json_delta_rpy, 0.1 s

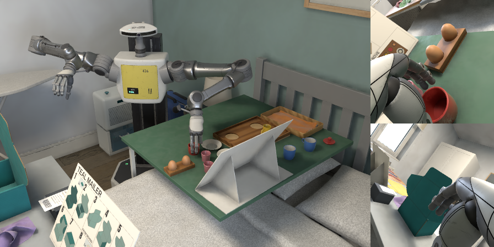R 497 -303 262, 58 -1 -81, 81 -2 58, 69, tips 12 8 134, 25 94 136, 7 93 135, -11 94 131. L 575 355 41, 0 0 -100, -99 -12 0, 80, tips 11 -3 134, 25 -100 136, 7 -99 136, -11 -43 71. Base. Camera 2108 469 978, -88 -9 -47, -10 100 -1

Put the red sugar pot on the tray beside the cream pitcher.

{"left": {"grip": 0.77, "index": {"index_x": 0.0, "index_y": 1.2, "index_z": 0.0}, "middle": {"middle_x": 0.0, "middle_y": 2.2, "middle_z": 0.0}}}
